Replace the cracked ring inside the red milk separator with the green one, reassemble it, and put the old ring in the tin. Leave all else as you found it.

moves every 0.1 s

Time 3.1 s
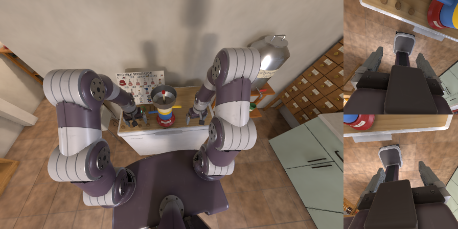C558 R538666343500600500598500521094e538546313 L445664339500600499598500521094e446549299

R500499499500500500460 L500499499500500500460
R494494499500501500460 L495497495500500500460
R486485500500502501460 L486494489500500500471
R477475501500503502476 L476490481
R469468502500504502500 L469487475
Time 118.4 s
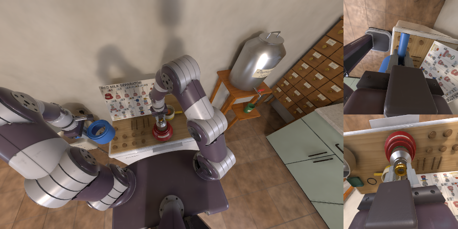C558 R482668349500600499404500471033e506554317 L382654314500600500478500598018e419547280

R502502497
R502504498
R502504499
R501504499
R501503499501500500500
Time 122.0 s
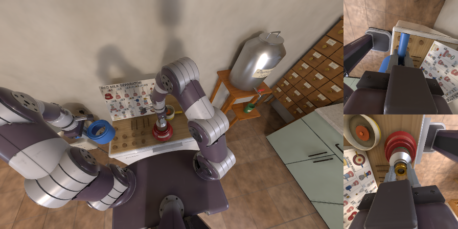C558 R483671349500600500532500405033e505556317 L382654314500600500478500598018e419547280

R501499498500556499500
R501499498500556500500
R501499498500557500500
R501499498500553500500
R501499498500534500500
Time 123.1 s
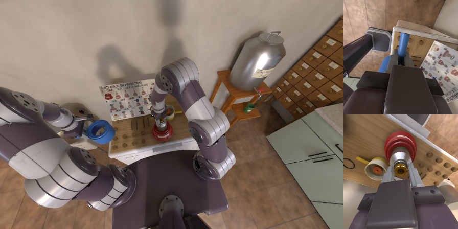C558 R482671349500600500435500424042e505556317 L382654314500600500478500598018e419547280

hold
R502499499500496500500
R502499499500477500500
R501500499500455501500
R501500499500445501500
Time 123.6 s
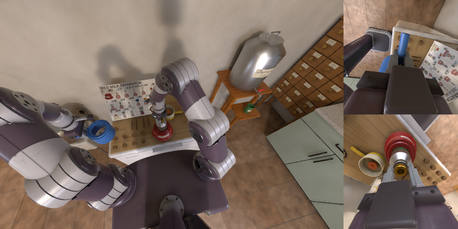C558 R482671348500600500463500407042e505556317 L382654314500600500478500598018e419547280

R501499499500443500500
R501499500500442500500
R501499500499443500500
R502499499499443500500
R501499499500442501500e498498503 Le500501500
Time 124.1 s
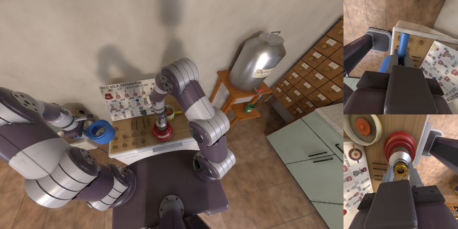C558 R482671349501600500561500421042e505556317 L382654314500600500478500598018e419547280

R501499499500442501500
R501499499500443500500
R502500499500442500500
R501499500499443501500
R501499500499443500500
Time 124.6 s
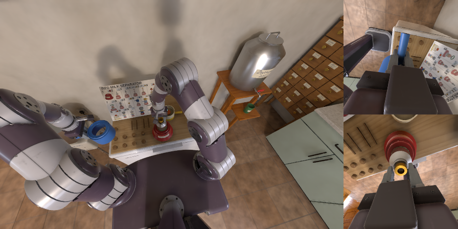C558 R482672349500600500599500513042e505557318 L382655314500600500478500598018e419548280

R501499499500442500500
R501499499500443501500
R502499499500443501500
R502500499500443500500
R502500499500442500500
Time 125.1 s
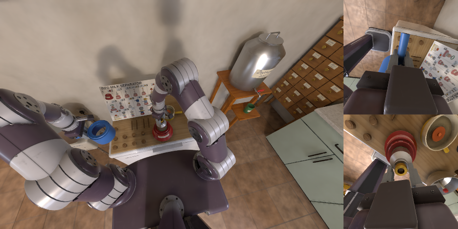C558 R482672349500600500548500588042e505557318 L382655314500600500478500598018e419548280

R501499499500443500500
R501499499500443501500
R501499499500442501500
R501499500500442501500
R501499500500442500500
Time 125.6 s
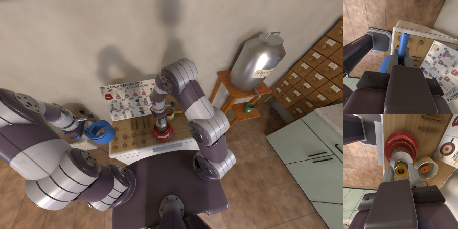C558 R482672349500600500440500580042e505557318 L382655314500600500478500598018e419548280

R502499499500443500500
R501499499500443501500
R501499500500442501500
R501499500500443501500
R501499499500446501500
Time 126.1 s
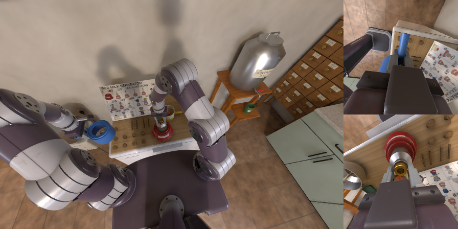C558 R482672349500600500401500489042e505557318 L382655314500600500478500598018e419548280

R501499499500465501500
hold
hold
R502500499501500500500
hold
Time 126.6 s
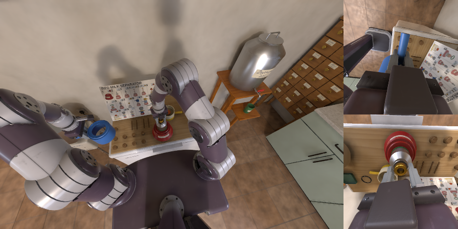C558 R482672349500600500409500459042e505557318 L382655314500600500478500598018e419548280

R501499499500500500500
hold
hold
R502499499500500500460
R502499499500500500460
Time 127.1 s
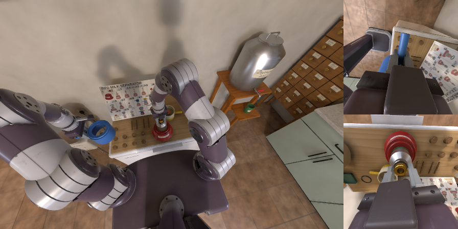C558 R482672349500600500409500459032e505557318 L382655314500600500478500598018e419548280

R501499499500500500468
hold
R501499499500504500500
R501499499500524500500
R501499499500544500500
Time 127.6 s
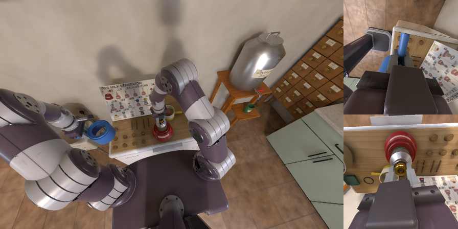C558 R482672349500600500404500471032e505557317 L382655314500600500478500598018e419548280

R501500499501555500500
R501500499501558500500
R501500499500558500500
R501500499500558500500
R501500499500557500500
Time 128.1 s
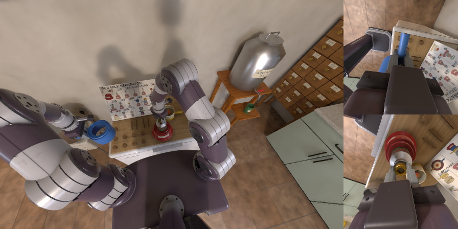C558 R482672349500600500426500567032e505557317 L382655314500600500478500598018e419548280

R501500499500557500500
R501500499500558500500
R501500499500558499500
R501500499500557499500
R501500499500558500500
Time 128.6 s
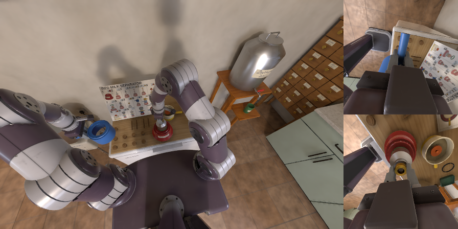C558 R482672349500600500519500598032e505557317 L382655314500600500478500598018e419548280

R501500499500558500500
R501500499500557500500
R501500499500558500500
R501500499500558500500
R501500500500558500500
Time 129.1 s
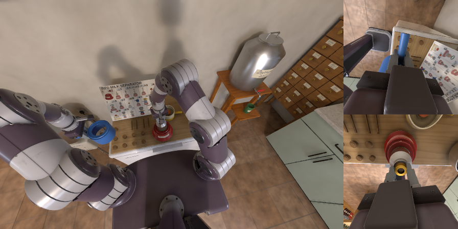C558 R482672349500600500595499533032e505557317 L382655314500600500478500598018e419548280

R501500500500558500500
R501500499500558500500
R501500499500559500500
R501500499500558500500
R501500499500558500500
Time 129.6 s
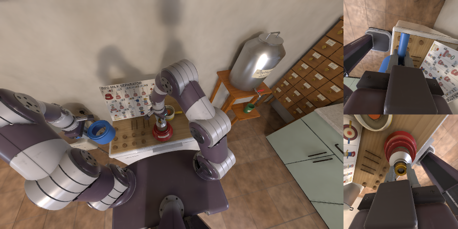C558 R482672349500600500575500434032e505558317 L382655314500600500478500598018e419548280

R502500499500558500500
R502500499500558500500
R501500499500557500500
R501500499500557500500
R501500499500557500500
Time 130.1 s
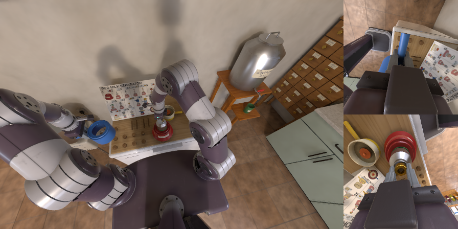C558 R482672349500600500482500402032e505558317 L382655314500600500478500598018e419548280

R501500499500554500500
R501499499500535500500
R501499499500514500500
hold
hold
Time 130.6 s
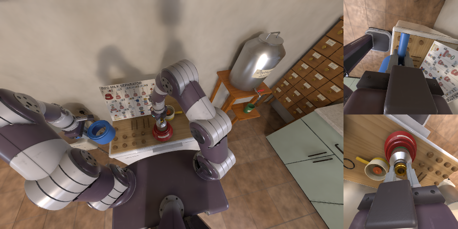C558 R482672349500600500435500424032e505558317 L382655314500600500478500598018e419548280

R501499499500500500510
hold
hold
hold
R502500499500496500500
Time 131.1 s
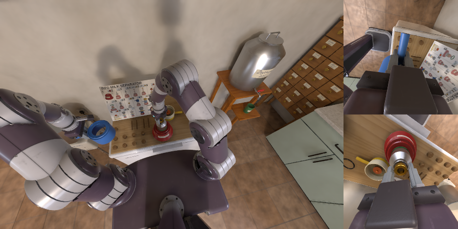C558 R482672349500600500435500424042e505558317 L382655314500600500478500598018e419548280

R502500499500477501500
R501499499500455501500
R501499499500445500500
R501499499500443500500
R501499499500442500500
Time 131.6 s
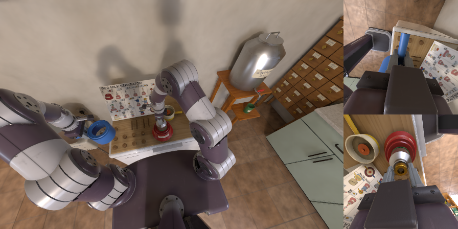C558 R482672349500600500513500401042e505558317 L382655314500600500478500598018e419548280

R502499500500442501500
R502500499499442501500
R502500499499442500500
R501499499500443500500
R501499499500442500500
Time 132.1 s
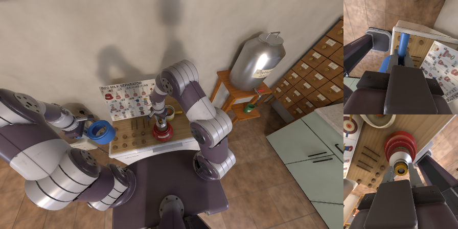C558 R482672349500600500592500461042e505558317 L382655314500600500478500598018e419548280

R501499499500442501500e498498503 Le500501500
R501499499500442501500
R502499499500442500500
R502500499500442500500
R501499499500443500500
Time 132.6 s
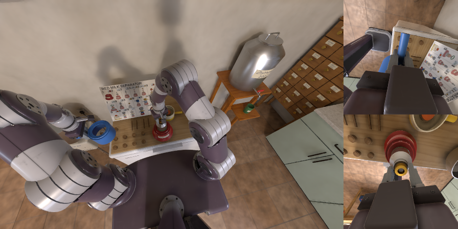C558 R482673349500600500586500551042e505558318 L382655314500600500478500598018e419549280

R501499500500442500500
R501499499500443500500
R501500499500442500500
R501499499500443501500
R502499499500442501500
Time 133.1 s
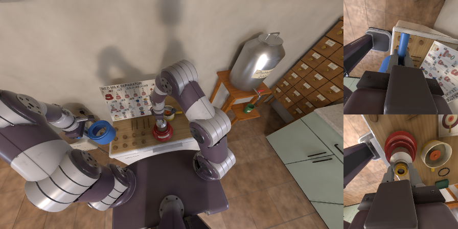C558 R482673349500600500488500599042e505558318 L382655314500600500478500598018e419549280

R502499499500442500500
R501499499500442500500
R501499500500442500500
R501499500500442501500
R502499499500442501500
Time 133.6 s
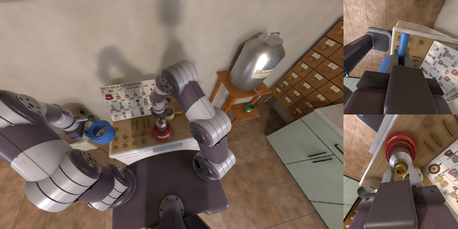C558 R482673349500600500408500539042e505558318 L382655314500600500478500598018e419549280

R502499499500442500500
R501499499500443500500
R501500499500447501500
R501500499500466501500
hold
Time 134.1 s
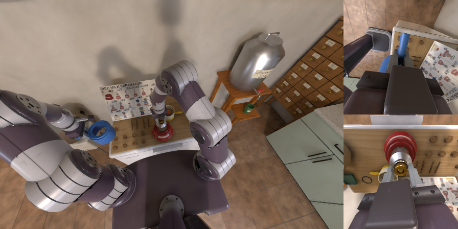C558 R482673349500600500409500459042e505558318 L382655314500600500478500598018e419549280

R501499499500498500500
hold
R501499500500500500460
R502499500500500500460
R501499499500500500490
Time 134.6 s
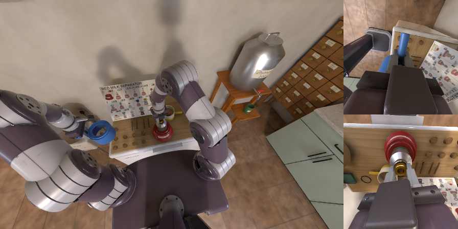C558 R482673349500600500409500459032e505558318 L382655314500600500478500598018e419549280

R501499499500500500490
R501499499501504500490
R501499499501522500500
R501499499500541500500
R501499499500552500500
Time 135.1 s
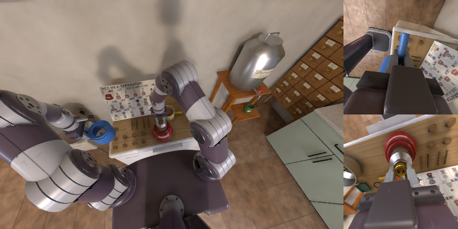C558 R482673349500600500400500497032e505558317 L382655314500600500478500598018e419549280

R501499499500554500500
R501499499500554500500
R501499499500553500500
R501499499500554499500
R501499499500553499500
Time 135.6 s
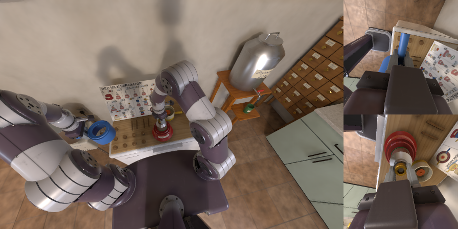C558 R482673349500600500441500581032e505558317 L382655314500600500478500598018e419549280

R501499499500554500500
R501499499500554500500
R501499499500554500500
R501499499500554500500
R501499499500554500500
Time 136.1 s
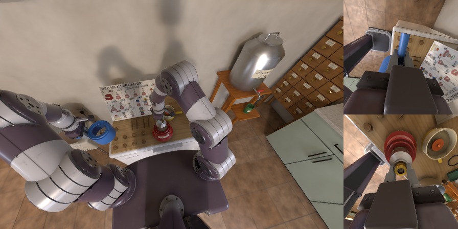C558 R482673349500600501525499597032e505558317 L382655314500600500478500598018e419549280

R501499499500554500500
R501499499500554500500
R501499499500554500500
R501499499500554501500
R501499499500553501500
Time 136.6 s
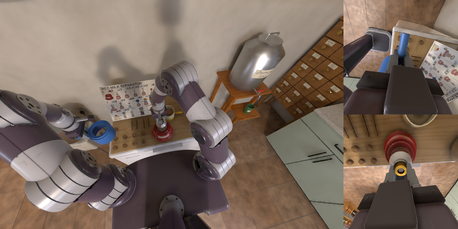C558 R482673349500600500597500525032e505559317 L382655314500600500478500598018e419549280

R501499499500553500500
R501499499500554500500
R501499499500554500500
R501499499500554500500
R501499499500554500500
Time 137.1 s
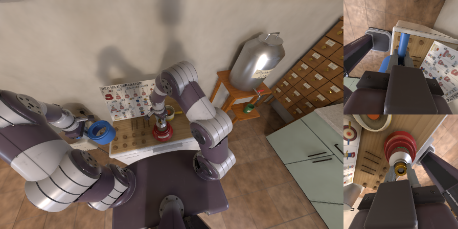C558 R482673349501600500575499434032e505559317 L382655314500600500478500598018e419549280

R501499499501554500500
R501499499501554500500
R501499499500554500500
R501499499500553500500
R501499499500554500500
